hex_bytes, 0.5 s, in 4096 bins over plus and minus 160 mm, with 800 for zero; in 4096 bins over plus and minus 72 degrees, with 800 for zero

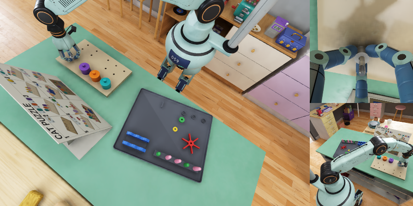R -367 649 550, -1 100 1, 64 1 -77, 15, tips 0 -15 146, 13 8 146, -14 8 146. Base. Camera 688, 13 90 42, 99 -14 0

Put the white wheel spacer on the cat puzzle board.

800800800800800800CD580070384B92C8A08786DD88A86A800800800
